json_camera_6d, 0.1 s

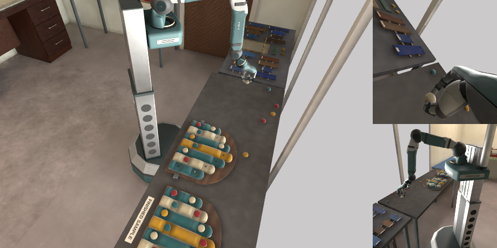R 387 -277 1496, -2 67 74, 100 2 0, 13, tips 15 27 124, 15 67 125, 7 44 71. Base. Camera 997, 2 -67 -74
{"arm": {"position": [0.387, -0.277, 1.496], "rotation": [0.016, -0.745, 0.667, 1.000, 0.024, 0.003], "gripper": 0.013, "thumb": [0.015, 0.027, 0.124], "index": [0.015, 0.067, 0.125], "middle": [0.007, 0.044, 0.071]}, "base": [0.000, 0.000, 0.000]}

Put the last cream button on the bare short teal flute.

{"arm": {"position": [0.363, -0.233, 1.452], "rotation": [0.137, -0.731, 0.669, 0.990, 0.116, -0.076], "gripper": 0.009, "thumb": [0.015, 0.030, 0.124], "index": [0.015, 0.065, 0.125], "middle": [0.007, 0.044, 0.070]}, "base": [0.000, 0.000, 0.000]}
